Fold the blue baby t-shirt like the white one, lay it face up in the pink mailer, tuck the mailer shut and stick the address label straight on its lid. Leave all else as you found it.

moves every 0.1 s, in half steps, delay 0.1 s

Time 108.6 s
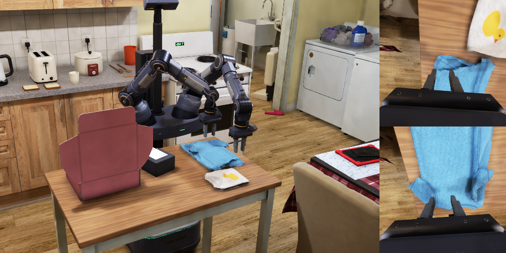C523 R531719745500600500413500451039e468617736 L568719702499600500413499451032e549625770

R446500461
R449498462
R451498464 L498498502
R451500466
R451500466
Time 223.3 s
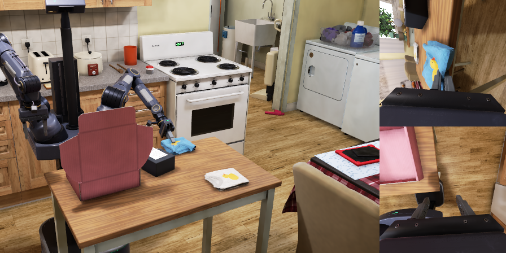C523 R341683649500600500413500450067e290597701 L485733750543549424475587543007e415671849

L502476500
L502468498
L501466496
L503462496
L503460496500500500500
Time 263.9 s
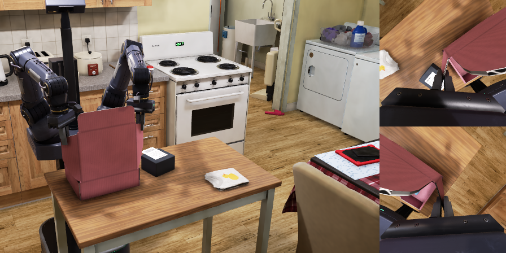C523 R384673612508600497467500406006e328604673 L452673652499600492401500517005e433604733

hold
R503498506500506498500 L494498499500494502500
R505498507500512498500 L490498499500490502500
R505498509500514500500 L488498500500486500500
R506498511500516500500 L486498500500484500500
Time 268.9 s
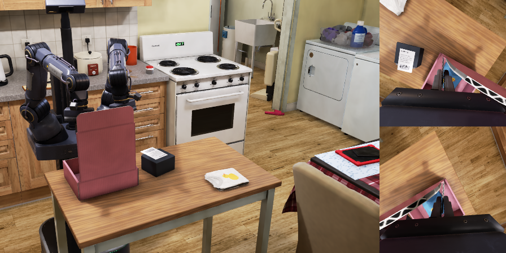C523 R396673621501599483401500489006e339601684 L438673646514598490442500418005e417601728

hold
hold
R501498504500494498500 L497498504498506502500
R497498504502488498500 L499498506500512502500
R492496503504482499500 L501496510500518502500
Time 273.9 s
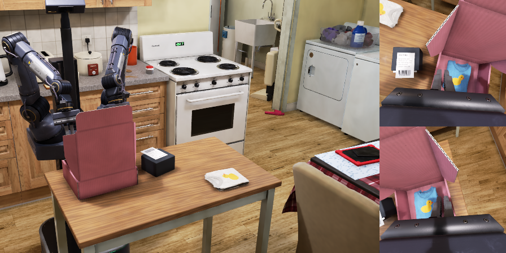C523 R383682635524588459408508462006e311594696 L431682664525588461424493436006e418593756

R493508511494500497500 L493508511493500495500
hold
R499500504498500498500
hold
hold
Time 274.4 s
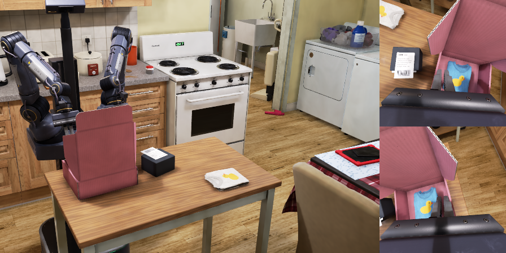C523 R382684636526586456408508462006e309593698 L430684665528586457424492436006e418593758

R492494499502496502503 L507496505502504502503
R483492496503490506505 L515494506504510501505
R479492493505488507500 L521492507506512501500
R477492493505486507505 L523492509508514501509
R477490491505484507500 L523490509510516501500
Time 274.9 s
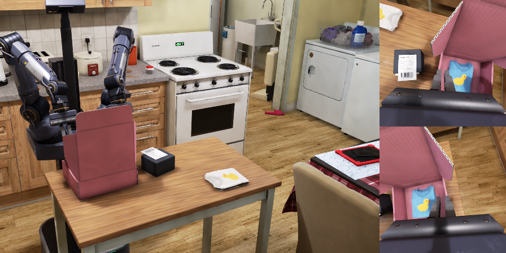C523 R379683635526588460410506456015e307594697 L433683666524588458420494441014e420593759

R477490491505482509504 L523490509510518501504
R479490491507480509500 L523488509510518503500
R483488490507480509504 L523488509512520502504
R484486488508478511500 L521488507512522502500
R488488487508478511505 L519490508512524502505
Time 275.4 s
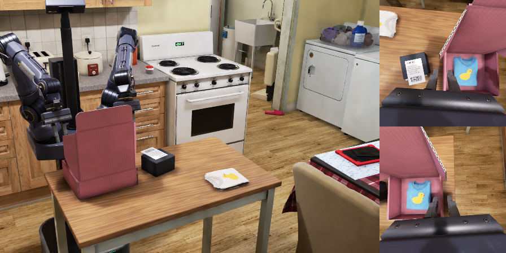C523 R373680632525592469419502442023e303595696 L440680668516592464411498455023e424594760

R492488487508476511500 L517490506512522502500
R494488487508476513504 L515488504514524502504
R496488484508476513500 L512488502514524502500
R500488484508476511505 L510488503514524502505
R502488486508476511500 L506488501514522500500
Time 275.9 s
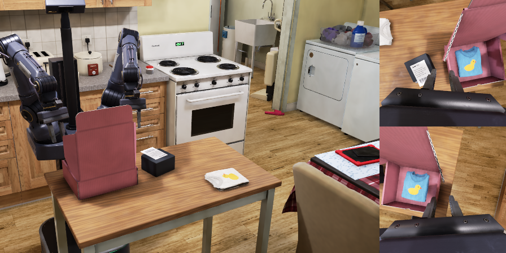C523 R372677628520596481433499426037e308595693 L444677668507596473403500474037e426595758

R502488484508478511503 L506488499514522500503
R504488483506480511500 L504488497512520502500
R508490483506484511500 L501490494510516503500
R520490483505490509500 L501490478510510501500
R532492482505496507497e556510478 L503492463510504501497
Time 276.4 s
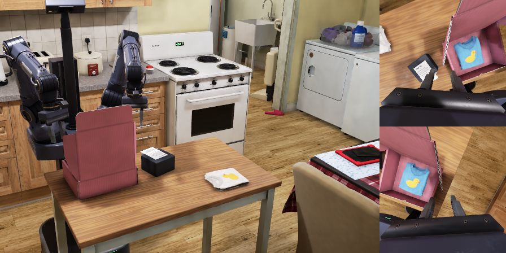C523 R373675623513599490447498415040e315596687 L445675667502599483400501492040e428596752

R538494481503500506496 L502494457506500501496
R534496481 L503496461504500499500
R528496484500500502500 L502496469502500500497
R521496489500500500497 L501496476500500500500
R513498494 L500498486
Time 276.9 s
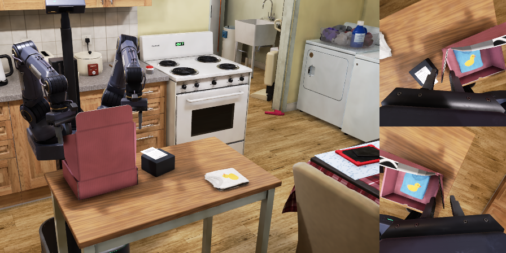C523 R382674618509599493448498415033e327599682 L446674657502599489400501493034e427599739

hold
hold
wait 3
R496498501
hold
hold
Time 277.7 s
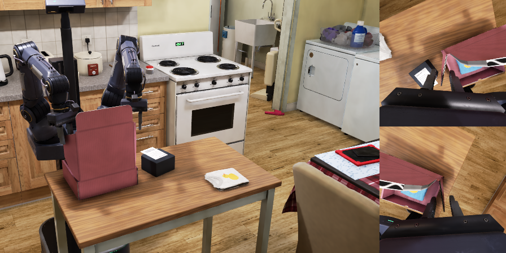C523 R383674617509599492448498415033e328599681 L446674656502599488400501492034e427600738

hold
R503498506500506500497 L496498501500494500497
R503498508500512500500 L494498501500488500500
R505500509500518500500 L492498501500484500500
R505500509500520500497 L490498501500480500500
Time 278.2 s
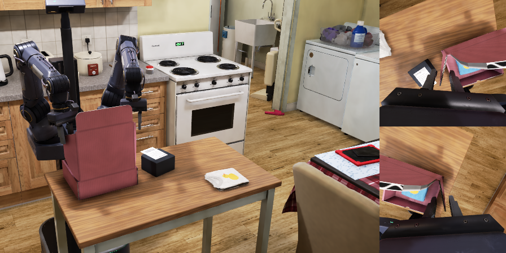C523 R383673618509599492443498418030e328599681 L445674656503599488401501487034e427600738

R508498511500522500500 L488498500500478500497
R508498511500524500497 L490498497498476500500
R508498511502526498500 L488498498498474500497
R508498513502528498497 L486498498500472500500
R510498511500530498500 L485498496500472500497
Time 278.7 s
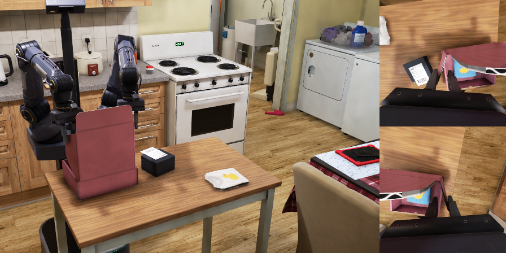C523 R385673620508599491427500432022e330599683 L443673655505599488406501466025e424599737

R511500511500528500497 L487498496500472500500
R509500509500526500500 L487498496498472500497
R509498509500526500497 L487500496498474502500
R509498509500524498500 L489500495498476502497
R509498507500522498497 L491498495500480500500
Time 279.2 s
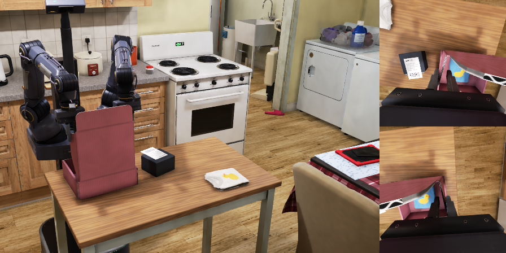C523 R388674622505599489412500453016e333599685 L440674653507599489417500444016e421599735

R507498507500518500500 L492498497500482500497
R505498505500514500497 L494498499500484500500e487500490
R503498504500508500500 L496498501500490500497
hold
hold
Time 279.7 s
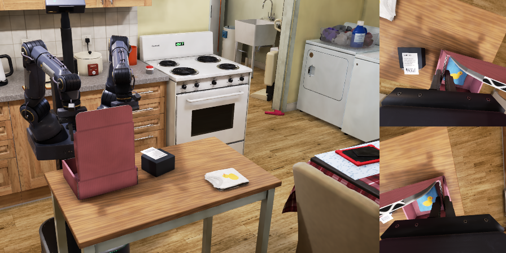C523 R390673623505599489407500464010e335598686 L438673652508599491425500434010e418599733

R500498502500500500497 L498500502500502500497
hold
R500500502500500500497 L498500502500500500497
hold
hold
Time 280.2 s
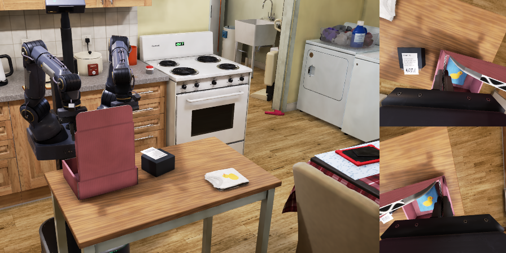C523 R390673623505599489407500464002e335599686 L438673652508599490425500434002e418599733

hold
hold
R498500502500500500507 L500498502500500500507
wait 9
R497502506498500498500 L497500506496498499500
R493504511493500495500 L495502511494498497500
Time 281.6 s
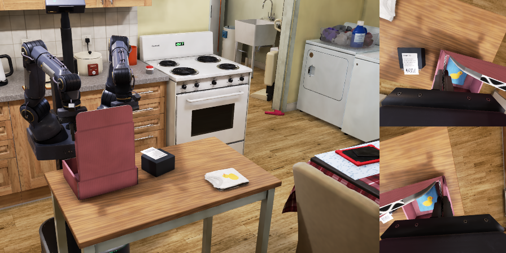C523 R390673623505599489407500464003e335599686 L438673652508599490424500434003e418599733

R490506515491502493500 L492504515491500495500
R488506518491502493500 L490506517491500495500
R488508518489502493500 L488506520489498495500
R488510518489502491500 L488508520489498493500
R487512520487500492500 L487510520487498494500
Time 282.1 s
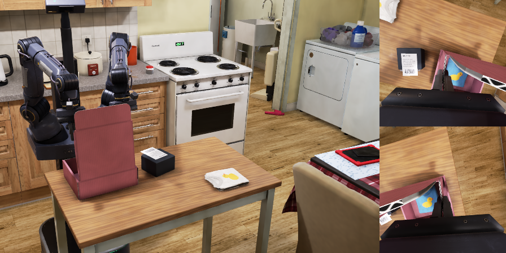C523 R388675626510598481407502464003e329596691 L436675655513598482425498434003e417596741

R487512520487500492500 L487512522487498494500
R487514522487502492500 L487512522487500492500
R487514522487502490500 L487514522487500492500
R487514522487500490500 L487514522485500492500
R487514520489500491500 L487514520487498494500
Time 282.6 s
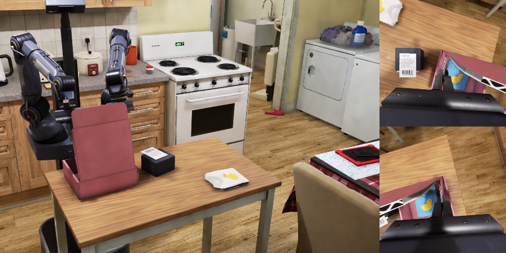C523 R385678631518593468407505463003e319593696 L433678660520593470424495435003e416594750

R488514518489502491500 L488514518487498494500
R488514516489502491500 L490514517487500492500
R490514515489500493500 L492514517489500493500
R490514513491500495500 L492514515489500493500
R492512513491502495500 L494512513491498495500
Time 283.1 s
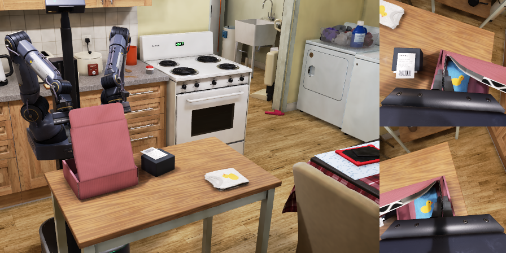C523 R382682635524587457408507462003e313593700 L431682665527587459424493435003e415592757

R493510511493502495500 L493510511494498497500
hold
hold
hold
hold
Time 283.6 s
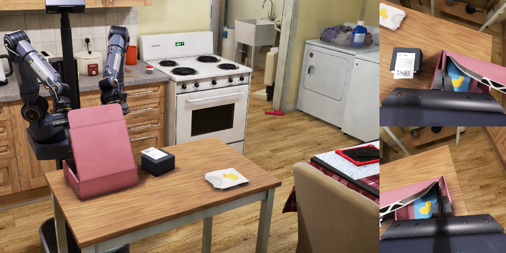C523 R381684637527584452408508462003e311592702 L430684666530584454424492436003e414592759

R497504504498500498500 L497504506498500500500
R493508507496500497500 L495510509496500499500
R491512509493500495500 L493514511492500497500
R491514511491502495500 L494516513491500495500
R491516511491502495500e515496524 L492516513491498495500
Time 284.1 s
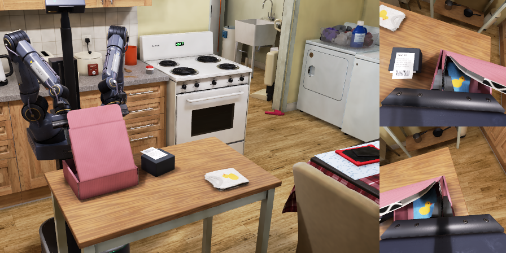C523 R380686638530580449408509461003e310592703 L429686667532580450423491436003e412592760

R492516513489502493500e525496533 L492518513489498495500
R492520513487502494500e545494549 L492520513489500493500
R490518513489500493500e559496563 L492520515489500493500e428500489
R490516513491500495500e549500548 L492518513489500495500e418504487
R493512511493502495500e522502515 L493514511492500497500e426508488
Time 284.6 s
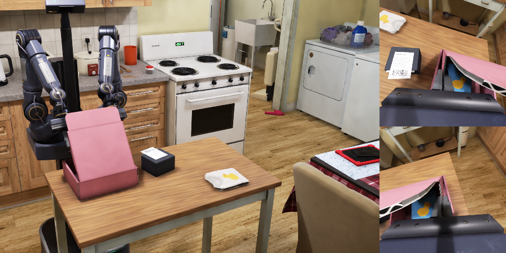C523 R379690641535573440409510460003e319591714 L427690670537573442423489438003e401592759

R493516509496502497500e493500477 L497512506493498495500e438510486
R495516507495502495500 L497512506495498495500e450510486
R495516507493500495500 L497518510493498495500e496502484
R493520509489500493500 L496522513489498493500
R493524511487502492500 L496524513485498494500
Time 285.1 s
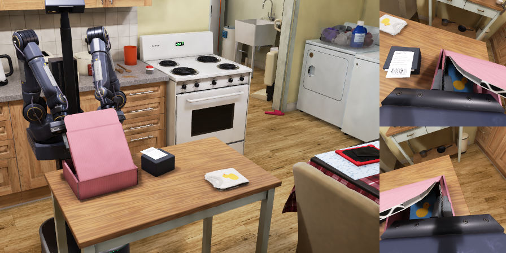C523 R377694643537566435409511459003e318592709 L426693672540566437422489438003e388593756

R493524511487502490500e533506459 L495526511485498494500e536502455
R493524507487502492500e540510454 L495526511487498492500e535508445
R495522507487500492500e546514448 L495526509487500492500e544512438
R495522507487500492500e542520436 L497524508487500494500e559518430
R497520508489502491500e534528421 L497522506487500494500e577524425
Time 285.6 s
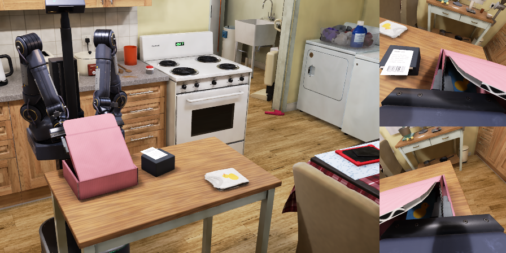C523 R376700645542554427410513457003e325594697 L424700675545554429421487440003e399594745

R497518506489502493500e527534412 L497520506489500493500e585532424
R497516506491500493500e525540412 L497518506489498495500e585542426
R497514504491500493500e524540424 L497514504491498495500e574544434
R497512504493500495500e524540436 L499512504492500497500e559544442
R499508504494500497500e519528457 L499508504e539532461
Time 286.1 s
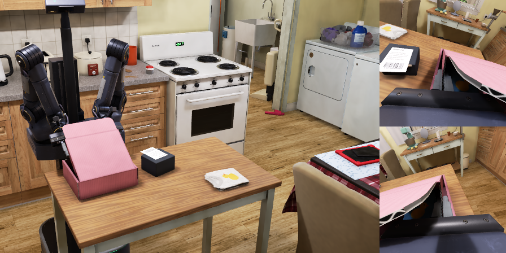C523 R375705646545545423411515457003e333602676 L424704676548545424421485441003e418603726

Re510514481 Le518516482
L498500502500500500500
L498500502500500500500
hold
hold
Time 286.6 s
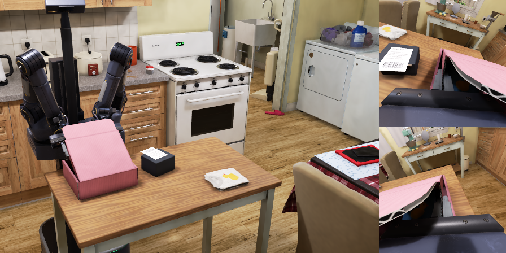C523 R375705647546543422411515456003e335606671 L424705676548543423420485442003e423607721

R500498502500502498534
hold
R500498502500500500500
hold
R498498500
hold
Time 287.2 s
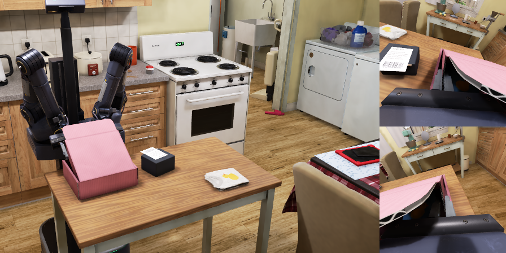C523 R375705647546543422411515456018e335606671 L424705676548543424420485442003e422607721

hold
hold
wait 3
L502500498 B498500500
L505500493 B496500500
L507498491 B493500500
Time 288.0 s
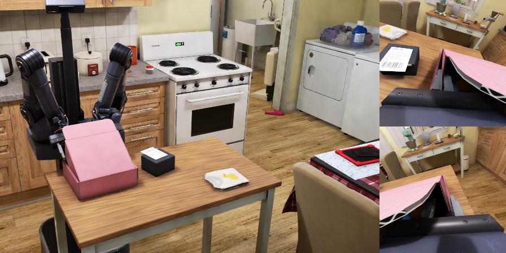C523 R375705647546543422411515456037e335606671 L424705676548543423420485442003e422607721

L508498487 B491500500
L510498485 B489500500
L513500480 B487500500
L515500478 B486500500
L515500476 B485500500
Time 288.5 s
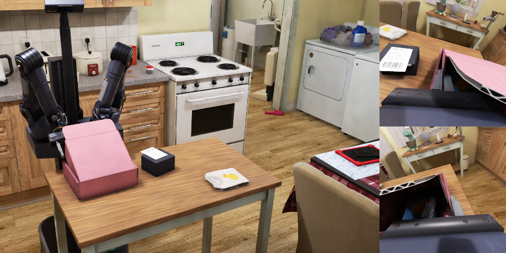C523 R372705652546543422411515456037e332606675 L424705676548543424420485442003e422607726

L515498476 B484500500
L517498474 B483500500
L515498476 B484500500
L513498478 B485500500
L513500478 B486500500
